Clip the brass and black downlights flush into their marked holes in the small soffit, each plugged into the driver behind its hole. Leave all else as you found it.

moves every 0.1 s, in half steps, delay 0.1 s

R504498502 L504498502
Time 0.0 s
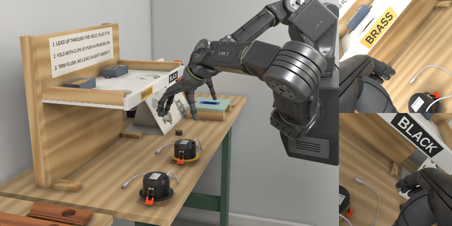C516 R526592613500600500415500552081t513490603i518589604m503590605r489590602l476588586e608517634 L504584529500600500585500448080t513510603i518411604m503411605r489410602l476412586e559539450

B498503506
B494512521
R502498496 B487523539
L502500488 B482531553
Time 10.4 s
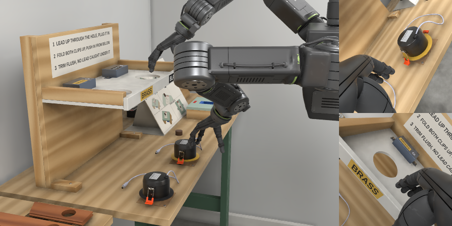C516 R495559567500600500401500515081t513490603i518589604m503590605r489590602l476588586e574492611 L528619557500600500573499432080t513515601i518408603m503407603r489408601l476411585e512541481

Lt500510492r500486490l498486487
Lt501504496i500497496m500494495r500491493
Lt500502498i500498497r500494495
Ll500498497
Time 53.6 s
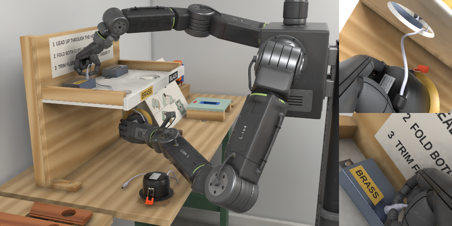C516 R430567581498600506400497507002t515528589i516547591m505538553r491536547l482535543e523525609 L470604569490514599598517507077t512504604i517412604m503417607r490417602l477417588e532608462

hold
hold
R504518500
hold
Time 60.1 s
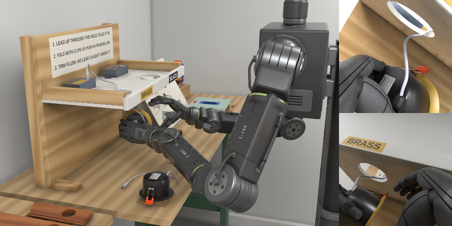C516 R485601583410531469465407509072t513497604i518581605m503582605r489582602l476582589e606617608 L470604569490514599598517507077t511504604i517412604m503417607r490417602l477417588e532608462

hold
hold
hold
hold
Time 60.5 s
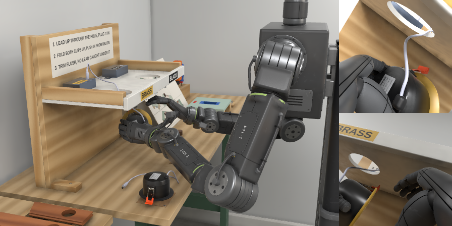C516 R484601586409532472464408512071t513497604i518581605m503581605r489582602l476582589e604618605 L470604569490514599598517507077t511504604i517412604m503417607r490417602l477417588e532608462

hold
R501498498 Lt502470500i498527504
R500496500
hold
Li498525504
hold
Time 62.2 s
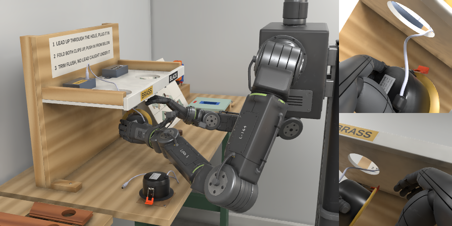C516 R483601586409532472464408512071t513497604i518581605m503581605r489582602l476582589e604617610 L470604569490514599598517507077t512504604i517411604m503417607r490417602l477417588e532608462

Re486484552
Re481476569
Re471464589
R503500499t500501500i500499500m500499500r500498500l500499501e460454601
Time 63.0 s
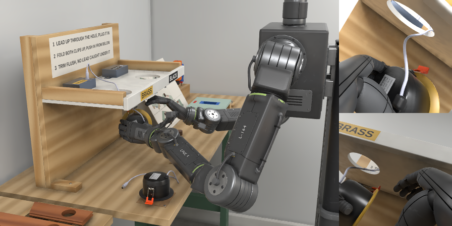C516 R483601585408532478464408514070t513498604i518580605m503580605r489580602l476581589e597611627 L470604569490514599598517507077t512504604i517411604m503417607r490417602l477417588e532608462

R495500450506538492500
R488504459506530494500
R480508474503520495500
R474510484
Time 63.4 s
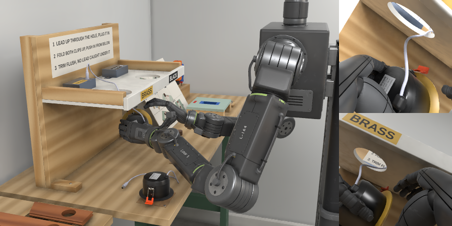C516 R482602577407536499464409519069t513498604i518580605m503580605r489580602l476581589e596617610 L470604569490514599598517507077t512504604i517411604m503417607r490417602l477417588e532608462

R474510493503504499500
R475508496504500500500
R479508498
R480508499504498500500
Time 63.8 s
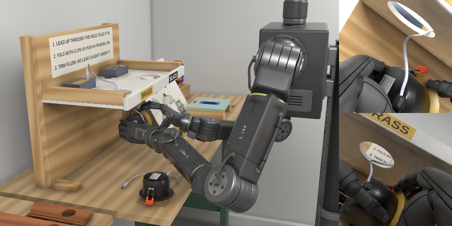C516 R477603575407537503464409520070t513498604i518580605m503580605r489580602l476581589e592618605 L470604569490514599598517508077t512504604i517411604m503417607r490417602l477417588e532608462

R482506500
R482506500t499500500
R482506500m501499500
R484506501t498502501
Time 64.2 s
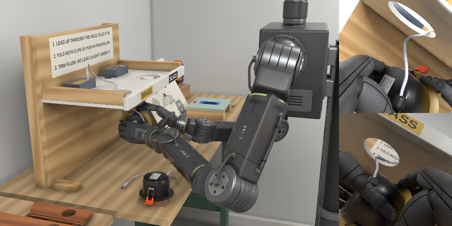C516 R474605575407537503464408518072t514497604i518582605m502581605r489580602l476581589e589618605 L470604569490514599598517508077t512504604i516411604m503417607r490417602l477417588e532608462

R489506499i499497501m502498501
R494504499503500499500t497503501
Rt497502500m502499500l500501499
Rt498506501i499496501m501497500r500495500l500497501
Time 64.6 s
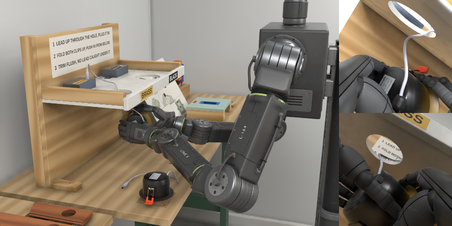C516 R472605574407537503464408518073t514497605i518582605m502582605r489580602l476581589e587618605 L470604569490514599598517508077t511504604i516411604m502417607r490417602l477417588e532608462

Rt499507501l500496502
hold
R499500502500500500500t499504500i500497500m501498500r500500501l500499500
R496502500497502501500t499500500i500499500m501500500r500502500l500503499
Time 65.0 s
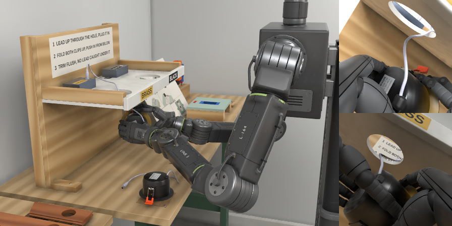C516 R472605574407537504464408517072t514497605i518582605m502582605r489576602l476578591e587618605 L470604569490514599598517508077t511504604i516411604m502417607r490417602l477417588e533608462

R492504498496502500500t500499500i500501500m500501500r500503500
R490504497t500498500i500502500m500502500r500503499l500505498
R492502498t500498500i500502500m500502500r500504500l500504498
R494502499501502498500t500497500i500502500m501503500r500504500
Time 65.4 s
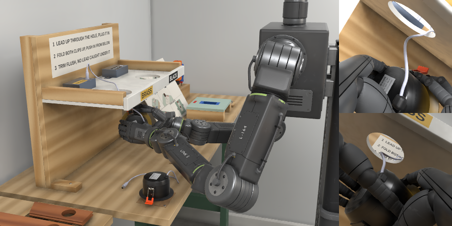C516 R471606574407537504464409520076t514496605i519584605m501583605r489579602l476581590e586618604 L470604569490514599598517508077t511504604i516411604m502417607r490417602l477417588e532608462

R496502498503504499500t499492498i499507498m501508500r500510500l500507496
R497502496503506499500t499485494i499514494m502515496r500515496l499514491 Lt504471500i499526504
R497502496503506499500t498480489i499519489m503517492r500515494l499517488
R497500494503506499500t499478486i499519487m503514491r500510495
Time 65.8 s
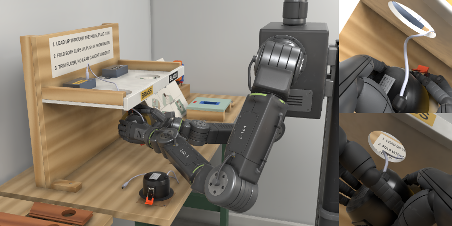C516 R470606574408538505464409520081t514491604i518589604m502593604r489590601l477587586e585618602 L470604569490514599598517508077t511504604i517412604m502417607r490417602l477417588e532608462

R499498493503506499500t500483487i500516488m501505496r500507496l500506495
R500496491503506499500i501509494m499499500
R503496490503506499500t502499500i501501501
R503496486t503501502
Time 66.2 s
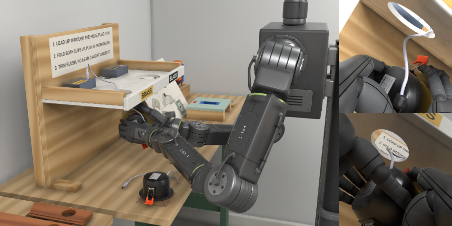C516 R469607573408538509464409519081t509472591i516605593m504604597r489601595l476599577e584618600 L470604569490514599598517507077t514504604i517412604m503417607r490417602l477417588e532608462

R503496481503504499500t504502502i502496503 Lt500470500
R502494479t504502502
R503494477t504503502m500499500
R502492474501504498500
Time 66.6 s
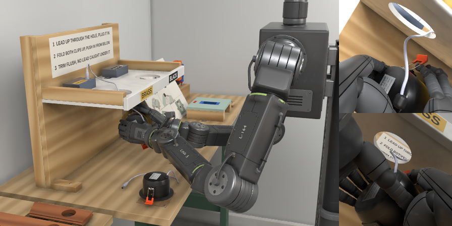C516 R469606571408538512464409519081t509474594i515600597m503602598r489602595l476599577e584619598 L470604568490514599598517508077t513504604i517412604m503417607r490417602l477417588e532608462

R503492472t504498499i503501500 Lt499470500
R502492470t505498499
R502492470
R503492472500498500500
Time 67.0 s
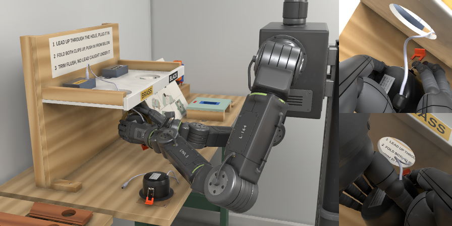C516 R469606568409539514464409519081t506476595i513600597m503602598r489602595l476599577e583619595 L470604568490514599598517507077t513504604i516412604m503417607r490417602l477417588e532608461

R503492472499496502500
R504494475496490503500
R504494475495486502500
R503494477492484502500
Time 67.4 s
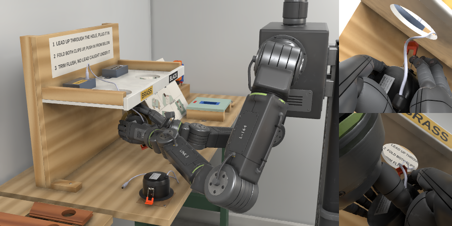C516 R469605565408538512465408519081t505475594i512601597m502602598r489602595l476599577e583619593 L470604568490514599598517507077t512504604i516412604m503417607r490417602l477417588e532608461

R504494480493486501500
R502494483495490502500
Ri506498502m501498502r500492505l500493506 Lt499470500i500526504
hold
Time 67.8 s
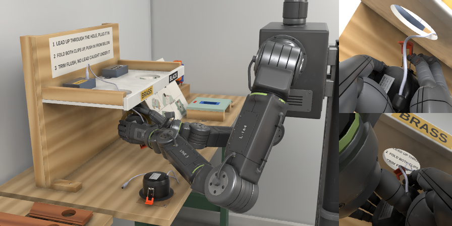C516 R469605562407537503464409520081t503476594i511601597m502602598r489602595l476599577e583619595 L470604567490514599598517507077t512504604i516412604m503417607r490417602l477417588e532608461

R503498490 Lt502464498i500523504m501508499
hold
hold
R503498490498498499500t509502502i506497502m501498500
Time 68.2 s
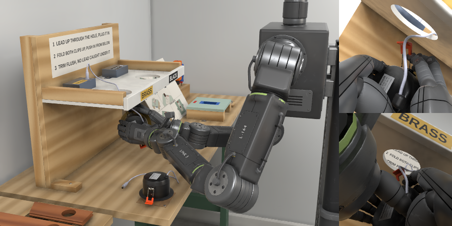C516 R469604562407537502465409521081t503476594i511600597m502601599r489594600l476592583e582619595 L470604567490514599598516507077t512503604i517410604m503416606r490417602l477417588e532608461

Rt509512507i506492504m501495501 Lt502467499m501510500
R504498488496496500500t509524510i505485506m501491502
R503498490496496500500t510533510i505480507m501489503
R503498490496494500500t510530508i504481506
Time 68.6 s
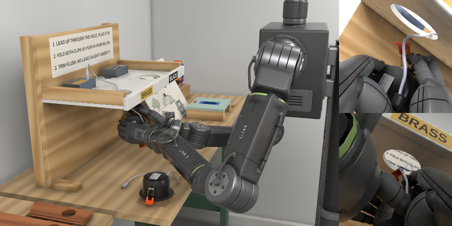C516 R469604562407537501464409521081t503484598i512597599m502596600r489594600l476592583e582619595 L470604567490514599598517507077t512502604i517410603m503415606r490417602l477417588e532608461

R501498494497494501500t508527504i503479506m501492503r500497502l500497502
R501498494497494501500t506524502i503478505m501491503r500496502l500496503
R502496496499494502500t505523501i503479505m501489503r500495502l500495503
R502496496500494500500t505530500i503474504m500483502r500493501l501494503
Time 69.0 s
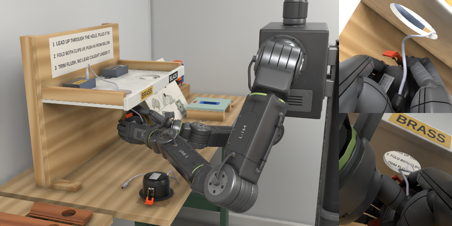C516 R469604561407536497464409522075t506500604i514586603m503588603r489592601l476590585e583619596 L470604568491514599598517507077t511502604i517410604m503415606r490417602l477417588e532608461

R503498499502492501500t506532500r500490500l501492504
R503500499504494500500t505533500m500484501r501493501
R502502501507494499500i501482502r501494501l500504498
R500502500507496499500m500487500r501493501l500504498
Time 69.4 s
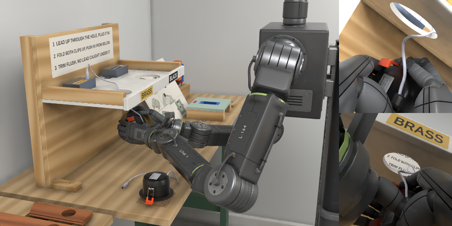C516 R470604561407535494464409521071t506498604i515579606m503584605r489586602l477584588e583618599 L470604568490514599598516507077t512502604i517410603m503415606r490417602l477417588e532608461

Rt503535499r501494501l500502499
hold
Rt503534499i501483501m501487500r502493501l500498501
hold
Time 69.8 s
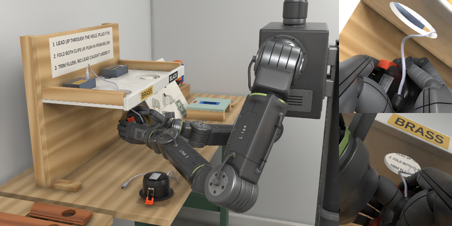C516 R470604561407535494464408518071t506499605i515580606m503584605r489586602l477587586e583618600 L470604568490513599598516507077t512502604i516410603m503415606r490417602l477417588e532608462

Rt502534499r502492502
Rt501533499l500502499 Lt501484501i500513503m500505500
Lt499500500i500501500m500501500
L506498506t500501500i500499499m500499500r500499500l500499499
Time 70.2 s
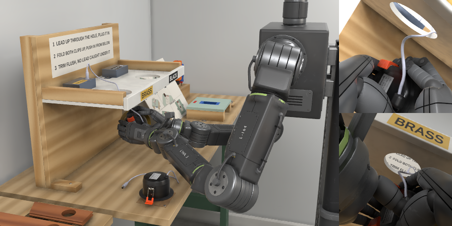C516 R470604561407535494464408518071t506498605i515579606m504584605r490586602l477586587e583618600 L470604568490513599598516508077t512502604i516410603m503415606r490417602l477417588e532608462

R501500498 Lt500502500i500499499m500499500r500498500l500498499
Ri499484501r502492502l500498501 Lt500502500i500499499m500499500r500497500l500497498
Lt500503500i501498499m501498499r500497500l500496498
Lt501511497i501492495m501492496r500490497l500491494
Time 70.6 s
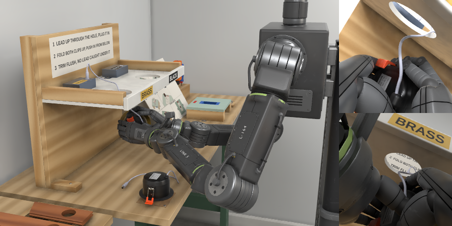C516 R470604561407535494464408517071t505498604i515579606m504583605r490585603l477587586e583618600 L470604569490513599598517507080t512505604i516407601m502412606r490415602l477415587e532608462

Ri500485501r502493501l499502499 Lt501513495i502491495m501490495l500491494
Lt501512495i502492495m500494497r500494498l500494496
Lt501508495m501500500l500499499
Lt501506497i502498499m500502501l500502502
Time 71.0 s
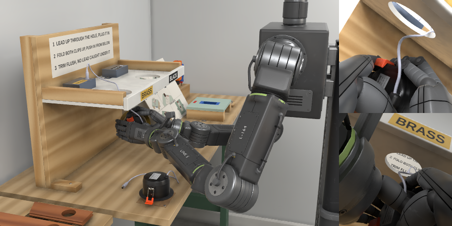C516 R470604561407536494464408517071t506498605i515579606m504583605r490585603l476587586e583618600 L470604569490513599598517508080t513516601i517398596m503403601r489405599l477405580e532608462

Li501500500m500502501l500503502
Lt498502499i501501501
Lt499501499i500502501
L505498496i500503502
L507498488t499501499
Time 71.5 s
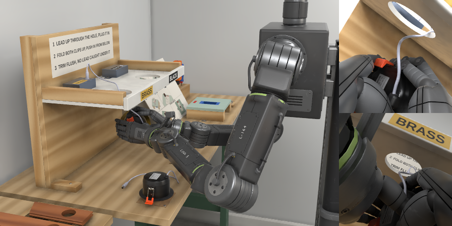C516 R470604561407536494464408518071t506498604i515579606m504583606r490585603l476587586e583618599 L470604569490514599598517508080t515518599i518397595m503406603r489405599l477408583e532608462

Ri499486501m501487500r502494501l500499500 L509496471t498501499
L509494453t498501499i500502501
L510492438
Rt499533499l500503499 L511490424i499502501
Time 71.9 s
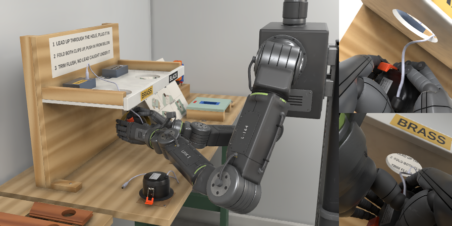C516 R470604560407536494464408518071t508497605i515579606m504583606r490584603l476586586e583618599 L471603565490514598598517508080t517511602i518399597m503406603r489405599l477408583e533607459

R496494507491496500500 L507492418503506499500t496510496i499502502
R490488511473490499500e487498511 L497494415506512497500t495514494i500503502
R485482510455488499500t498534499i500486501m501488500l500499501e486498506 L480498422515522492500t496516494i500504503
R484480509445486498500 L463502428522530489500t498510497i500505503
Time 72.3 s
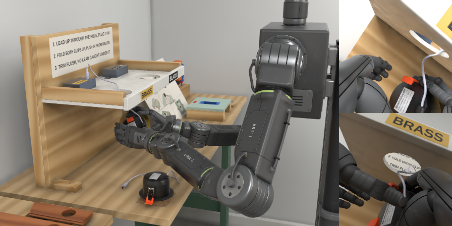C516 R469604561407535489464410524071t506497604i514579606m505583606r490585603l476589585e582618599 L471602552493512599599515505080t515516599i518402599m503406603r489405599l477408583e538603449

R486480509442486499500 L448504445526536485500t498499502i500503502e474480489
R486480509442484499500l500498501 L440506464529538484500t499495503e450482510
R486480509442486499500e479494514 L437506482530538482500t499495502e433486528
R486480509442486499500t503533500m500487500e478492516 L438506494530540482500
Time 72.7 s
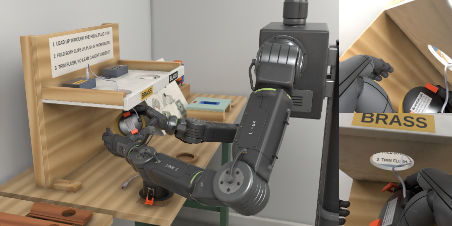C516 R466600562409529471460422548071t504497604i515579606m505583606r491585603l476587586e580618599 L463603543513497599599507487080t513518600i518406602m503406603r489405599l477408583e535600446

R486480509442486499500l500501499e478494511 L437508503530540482500
R486480509442486499500e478492511 L438508506530540482500
R486478509441486500500e476492512 L450508505525532484500
R487478507441488500500t504533500r500494501l500502499e478494507 L471504503515520490500
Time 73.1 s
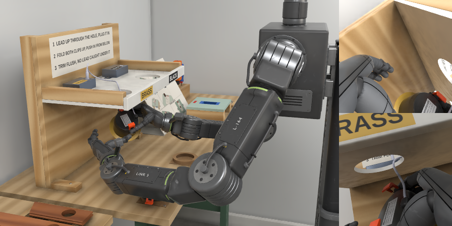C516 R463597562412518456454442568071t504497604i515579606m505583606r491585603l476587586e577617601 L453604543534478591594501466080t513516600i518406602m503406603r489405599l477408583e523599455

R487478507442488499500e479494505
R486476504442486499500e476492507 L502498501
R486476504442486499500e478492504
R486478506442486499500e480494499
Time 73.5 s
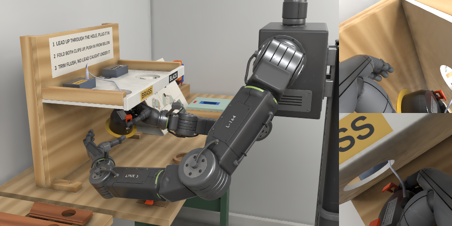C516 R461593563416501446448468579071t505497604i515579606m505583606r490585603l476589585e574616603 L450604543538472588592500460080t513516600i518406602m503406603r489405599l477408583e517598461

R485478508442488499500e478492504
R486478506442488499500e479492500
R489480503453490500500e483494498
R495486502470492502500
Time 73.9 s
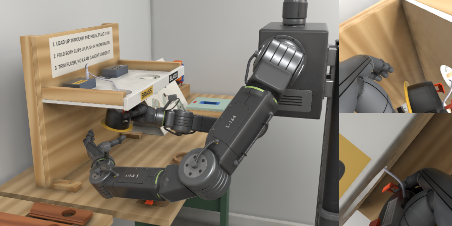C516 R458590563420483442442495582071t505497604i515579606m505583606r490585603l476589585e571615603 L450604543538472588592500460080t513516600i518406602m503406603r489405599l477408583e517598461

R499492502486496501500t504534500m500487500
hold
hold
hold
